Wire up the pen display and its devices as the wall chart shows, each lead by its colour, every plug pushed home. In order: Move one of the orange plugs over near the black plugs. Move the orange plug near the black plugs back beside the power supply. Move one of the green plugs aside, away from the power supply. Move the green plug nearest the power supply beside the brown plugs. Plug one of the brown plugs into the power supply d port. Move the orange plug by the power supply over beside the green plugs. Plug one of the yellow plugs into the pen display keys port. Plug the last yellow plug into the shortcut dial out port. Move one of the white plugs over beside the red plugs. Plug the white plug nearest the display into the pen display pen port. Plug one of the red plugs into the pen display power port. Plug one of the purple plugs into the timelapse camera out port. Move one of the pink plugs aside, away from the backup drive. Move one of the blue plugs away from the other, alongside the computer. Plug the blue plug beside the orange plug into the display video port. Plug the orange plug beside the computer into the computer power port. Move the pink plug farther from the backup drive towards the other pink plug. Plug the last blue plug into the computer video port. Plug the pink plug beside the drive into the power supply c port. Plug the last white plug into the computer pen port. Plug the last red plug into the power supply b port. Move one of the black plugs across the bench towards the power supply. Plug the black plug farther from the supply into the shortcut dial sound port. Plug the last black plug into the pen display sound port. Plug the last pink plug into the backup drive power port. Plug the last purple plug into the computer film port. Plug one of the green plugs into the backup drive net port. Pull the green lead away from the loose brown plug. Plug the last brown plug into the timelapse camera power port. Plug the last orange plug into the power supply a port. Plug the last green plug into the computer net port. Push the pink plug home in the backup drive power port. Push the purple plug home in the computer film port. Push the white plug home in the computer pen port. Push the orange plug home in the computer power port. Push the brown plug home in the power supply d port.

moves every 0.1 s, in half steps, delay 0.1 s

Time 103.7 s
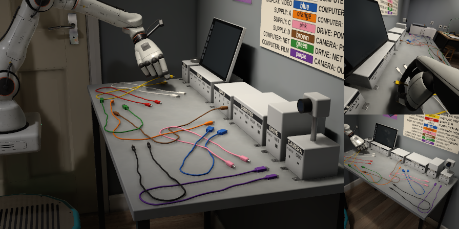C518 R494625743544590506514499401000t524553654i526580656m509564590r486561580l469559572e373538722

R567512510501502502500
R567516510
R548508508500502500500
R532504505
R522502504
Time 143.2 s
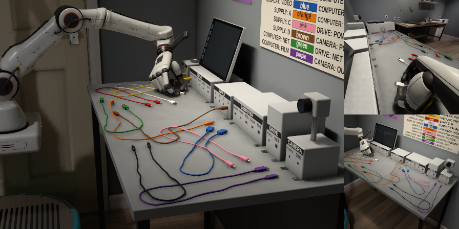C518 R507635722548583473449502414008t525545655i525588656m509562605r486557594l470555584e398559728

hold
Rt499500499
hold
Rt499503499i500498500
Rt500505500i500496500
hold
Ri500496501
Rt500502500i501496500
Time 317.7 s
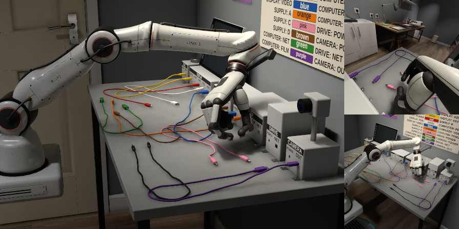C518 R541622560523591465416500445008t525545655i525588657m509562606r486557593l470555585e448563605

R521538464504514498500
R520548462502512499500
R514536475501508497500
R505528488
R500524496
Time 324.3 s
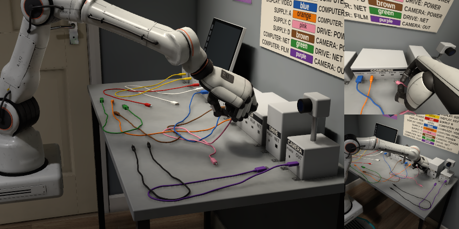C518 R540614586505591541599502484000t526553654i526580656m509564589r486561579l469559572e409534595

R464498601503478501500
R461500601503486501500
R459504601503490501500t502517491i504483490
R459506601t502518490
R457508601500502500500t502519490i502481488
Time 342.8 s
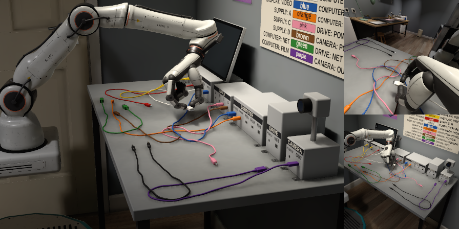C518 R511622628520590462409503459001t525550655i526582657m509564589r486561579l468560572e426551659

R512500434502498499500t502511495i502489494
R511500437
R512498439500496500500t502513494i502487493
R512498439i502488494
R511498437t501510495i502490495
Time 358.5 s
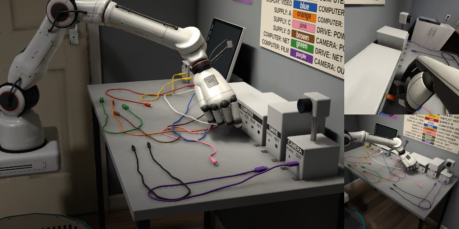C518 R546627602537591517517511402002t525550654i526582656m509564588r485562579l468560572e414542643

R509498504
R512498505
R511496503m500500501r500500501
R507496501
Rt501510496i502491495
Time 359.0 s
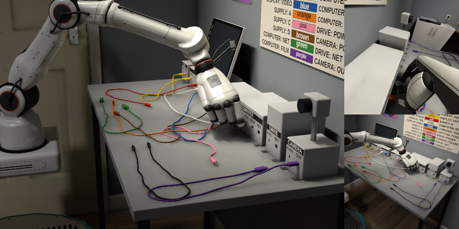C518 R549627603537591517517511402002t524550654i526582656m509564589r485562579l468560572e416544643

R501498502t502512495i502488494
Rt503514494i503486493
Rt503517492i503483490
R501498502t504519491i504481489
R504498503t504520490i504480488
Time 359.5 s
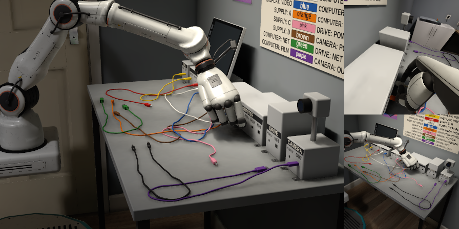C518 R549627603537591517517511402001t523551654i526582657m509564589r485562580l468560572e416544643

hold
Rt504519491
hold
hold
hold
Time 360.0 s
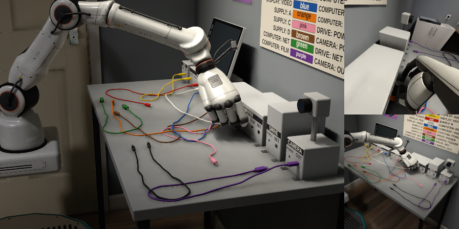C518 R549627603537591517517511402000t524552653i529582657m509564589r485562580l468560572e416544643

R506496506
R509498509
R509498509
hold
R507498508
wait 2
R510498510
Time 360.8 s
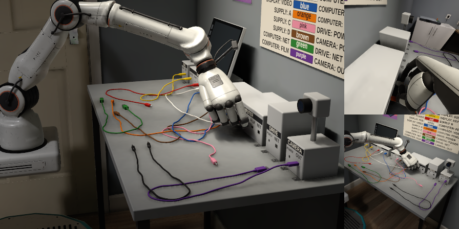C518 R550627603537591517517512402000t522552653i529582657m509564589r485562580l468560572e417545643

R514498513t506518491i501479487
hold
Rt505518492i501480488
hold
hold
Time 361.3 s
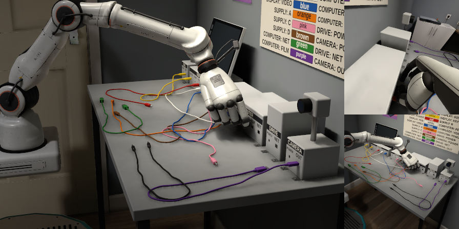C518 R551627603537591517516512402000t523552653i529582657m509564589r485562580l468560572e418545643

hold
R509498509
R512498509
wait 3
R505498504t503509496i499488494
R500496500t501500500i500499500
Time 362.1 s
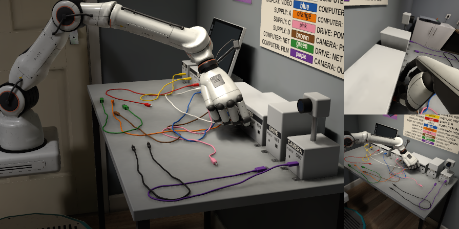C518 R551627604537591517516512402000t522553653i530582657m509564589r485562580l468560572e418545643

Rt500499500i500501500
R500498500t500499500i501502500
Rt500498500i500502500
Rt500497500i500502500
Rt502494501i499505500m500498506r500497504l501498504
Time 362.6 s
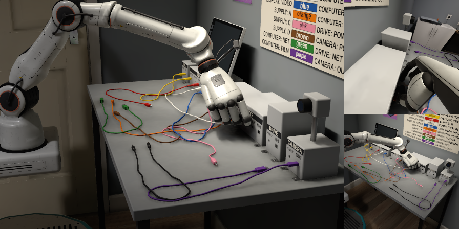C518 R551626604537591517517511402004t521550653i529585658m509564589r485562580l468560572e418545643

Rt503493501i497504499m500497510r500498504l500499505
Rt503493501i496502499m500497511r500497509l500498504
Rt502495501m500500509r500499506l502497505
Rm500501506r500499503l502497505
Rr500500503l500500504
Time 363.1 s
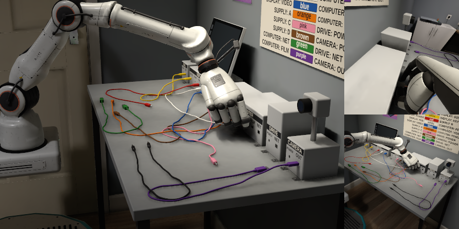C518 R551626603537591517517511402012t525542654i525589657m509561602r486558588l469556579e418545643

Rt500499502m500500502r500500503l500501504
Rl501500503
R488488499t500501501r500499503l501499503
R462456493494502497500t500504499i500497499m500500499r500499501l501499501
R433432493488506495500t500508497i501494497m500500496r500500497l500500497
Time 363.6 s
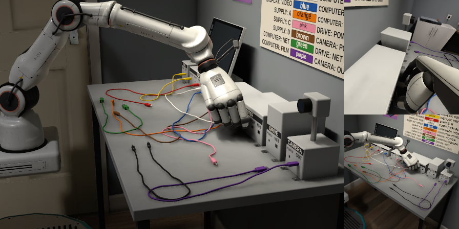C518 R549625603537591517517511402012t525542656i525589657m509562605r486557593l470555584e414542643

R409440508486514494500t500510496i501491496m500500495r500500496l501501496
R402468533486520496500t499500500i499501501m500500502r500500502l500500501
R410486565490526499500t499497502m500500503r500500503
R424498586496530500500r500500503
R431506596499530503500m500501502r500500501
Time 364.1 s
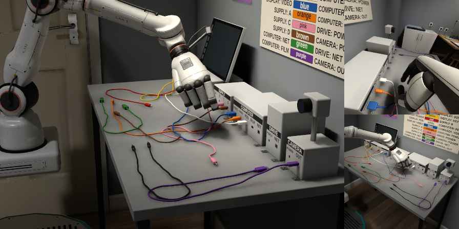C518 R526614610543590500501500400006t524547654i525587656m509561604r486557593l469555584e394532651

R431506601500530504500
R433504600502530504500
R432502602502530504500
R432502602502530504500
R432502602502530504500
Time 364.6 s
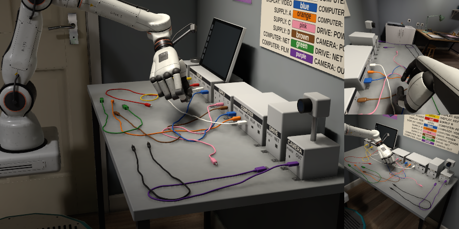C518 R507615636542590488472499404008t524546655i525587657m509562606r486557593l469555585e389530658

R434502601501530502500
R434504601503530501500
R435510599504530503500
R433514600502530504500
R433518600502530504500
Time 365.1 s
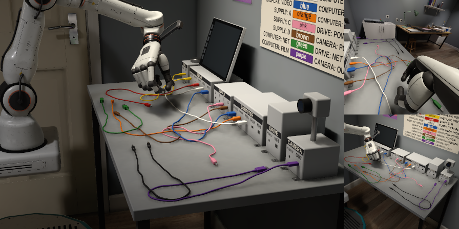C518 R489616662537590477447500415008t524546655i525587657m509562606r486557593l469555585e391532666

R436520596504530503500
R444520582504526503500
R455518568501520502500
R466512550501516502500
R475508534504512503500
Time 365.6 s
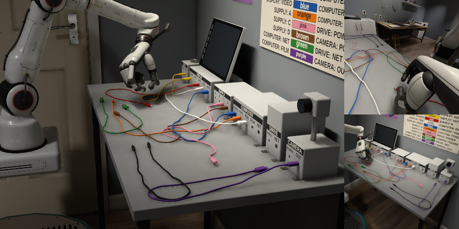C518 R473621684530590468428499430008t524546655i525587657m509562606r486557593l469555585e395535674

R487504518
hold
hold
hold
hold
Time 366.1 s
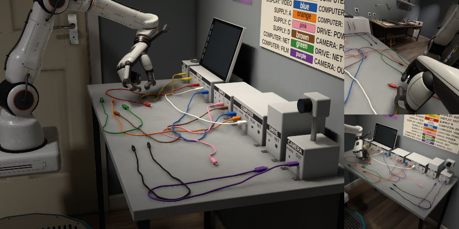C518 R471622687528591469426500433008t524546655i525587657m509562606r486557593l469555585e396535675

hold
R500498496
hold
hold
R499500498
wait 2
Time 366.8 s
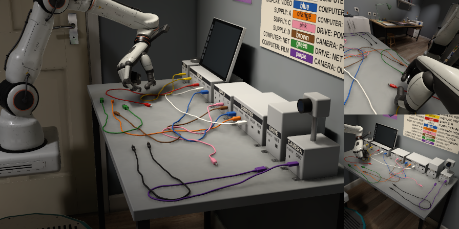C518 R471622687528591469426500433008t524546655i525587657m509562606r486557593l469555585e396535675

R507518483501504497500
R517544464503508496500
R516554462504508498500
R508544477
R501530490502502499500
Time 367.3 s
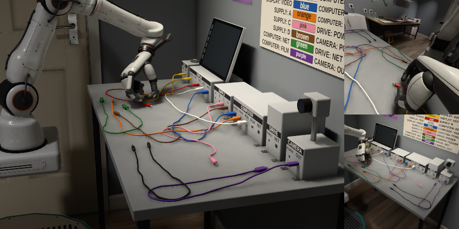C518 R474632681528591469423502437008t524546655i525587657m509562606r486557593l469555585e399537674

R500522496
R499512498
hold
hold
Rt499504500i500497500
Rt500505500i501496500
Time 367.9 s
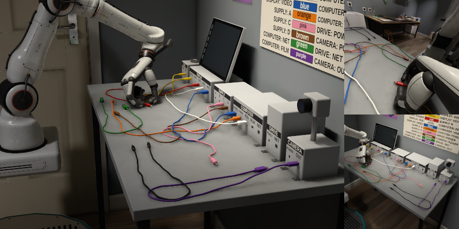C518 R475635680528591469422502437007t525547654i525587656m509562606r486557593l469555585e400537675

hold
Rt500503501i501496501
Ri500496501
Rt499502500i499499500
Rt500503498i500496498m500500498r500500499l501500499
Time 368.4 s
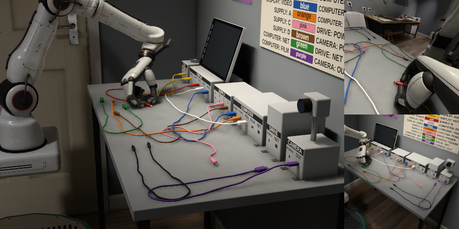C518 R475635681528591469422502437000t525551655i526582657m509562606r486557593l469555585e400537675

Rt501511494i502489494m500499495r500500496l501501497
Rt502518490i504482489l501501496
Rm500500495r500500496l501501496
Rt502519491i502481490m500500495r500500496l501501496
Rt501514494i498485493r500501496
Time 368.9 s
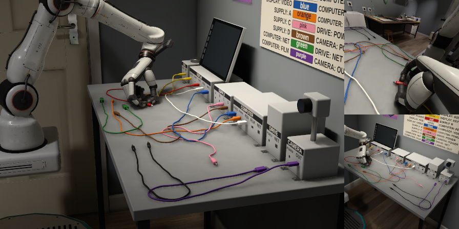C518 R475635681528591469422502437000t526553653i531580656m509562599r486557588l470557579e400537675

Rt501510496i497490495m500500496r500501496l500501497
Ri499489494m500500496r500501496l500501497
Rt503513494i503487493m500500496r500501496l500501497
R501490497500498500500t503516492i503484491m500500496r500501496l500501497
R510454493498492501500t503518491i503482490m500501496l500501497
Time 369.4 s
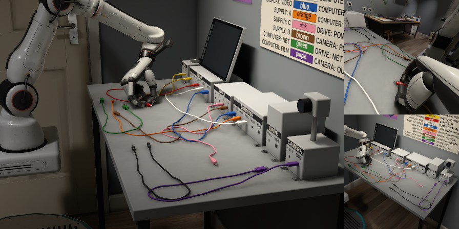C518 R475635680528591469423502437000t525553654i527580656m509562592r486559582l469558574e400537675

R517428486496484502500t502516492i502484491r499502498
R529440478495474503500t502514493i502486492m500502498r499502498l500501498
R539466472493468504500t502516492i503484491
R543480470491466505500t503518490i504482489r500501499
R543484470491466505500t503519490i504481489
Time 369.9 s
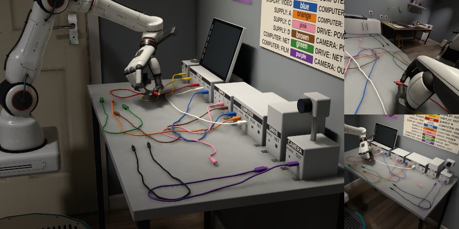C518 R484622675532591472440496420000t525553654i526580656m509564589r486560579l469560572e396535672

R543488470492464502500
R544492467492464502500l500500501
R542496468492464502500
R543498470491464500500
R543498470491464500500
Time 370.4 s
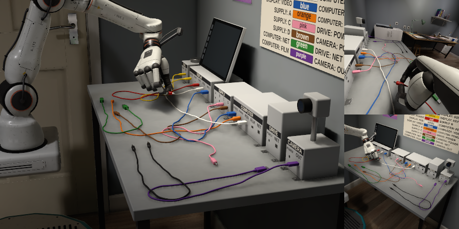C518 R496621667537590478471489405000t525553654i526580656m509564589r486561579l468560572e393533668

R542500468491464500500
R542502468490464499500
R542504468492466498500
R541508471492466498500
R538506473492468498500
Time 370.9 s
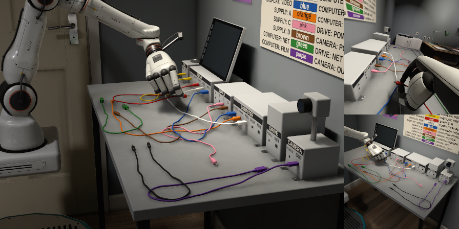C518 R509622660543589484503481402000t525553654i526580656m509564589r486561579l468560572e390531664

R530506479494474497500
R521504484495480496500
hold
R501498497
hold
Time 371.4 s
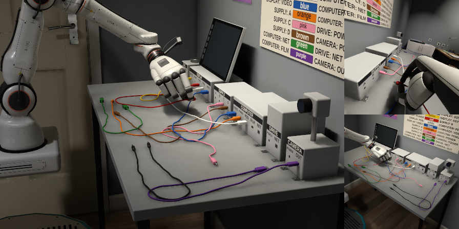C518 R514623657546588487516477404000t525553654i526580656m509564589r486561579l468560572e389531662

Rt502515493i503485491m500500499r499501499l501500499
R510500501t502510495i502489494m500501498r499502498l501500498
R544506510503498501500t502508496i502491495l501500499
R572512516505498502500m499500500r500501500
R567512514m500499501r500500501
R549508510504498500500t501511495i502489494r500499501l501499501
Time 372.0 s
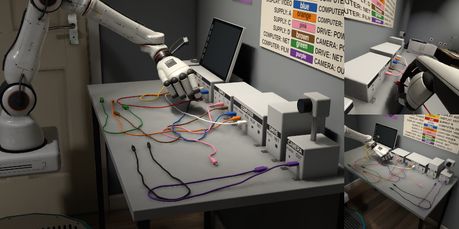C518 R524625660546588489517479404000t525552654i526580656m509565587r486562578l468560571e399535665

R532502508t501513494i502487493m500500501
R520500503t502515493i503485491
R508498502t503517492i504483490
Rt502515493i503485491
Rt501510496i498489494m500500499r500501499l500501499
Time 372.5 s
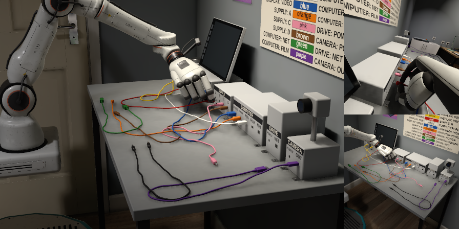C518 R531626661546589491518481404000t526553654i534579656m509564589r486561579l469559572e403536666

Rt501508496i494492495
R499500498
Ri501492495m500500501l501500501
Rr500500501
R502498499
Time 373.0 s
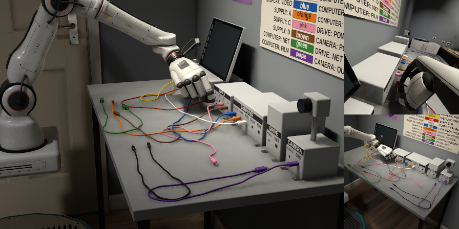C518 R531627661546588491518481404000t525552654i526580656m509564588r486562578l468560571e403537666

R504500500
R506500499
R504498498
hold
hold
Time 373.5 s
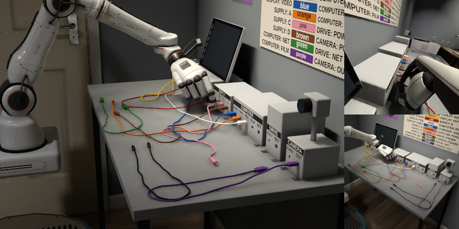C518 R532627661546588491518481404000t525552654i526580656m509564589r486562579l469560572e404537666

R498500501
hold
hold
hold
R505498502
R510498501
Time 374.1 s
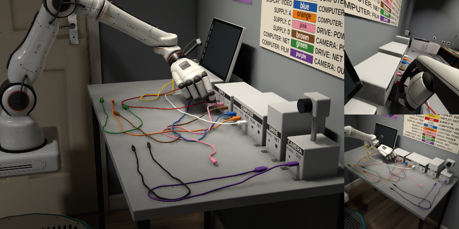C518 R533627662546588491518481404000t525552654i526580656m509564589r486562579l469560572e404537667

R507498501
Rt502510496i502490495
Rt502512495i502488494
Rt503514493i503486492
Rt503517491i503483490
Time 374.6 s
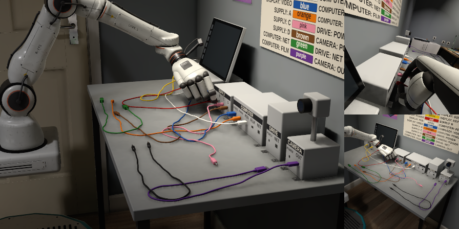C518 R534627662546588491518481403000t525552654i526580656m509564589r486562579l469560572e405538667

R503498501t504519490i504481489
R505498502
Ri504481489
hold
hold
R507498501
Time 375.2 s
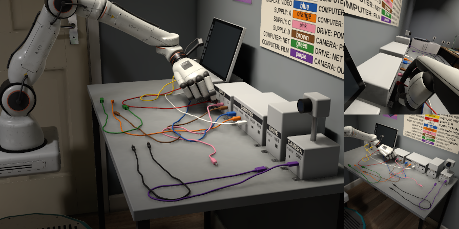C518 R534627662546588491518481403000t525553654i526580656m509564589r486562579l469560572e405538667

R512498501
hold
R508496502
hold
hold
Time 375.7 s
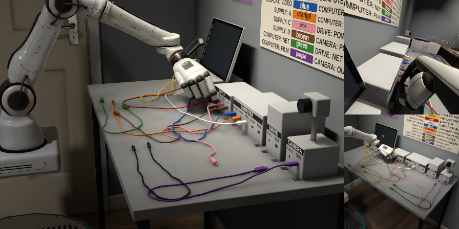C518 R535627662546588491518481403000t524553654i526580656m509564589r486562579l469560572e406538667

R511498503
R514498504
R514498504
hold
hold
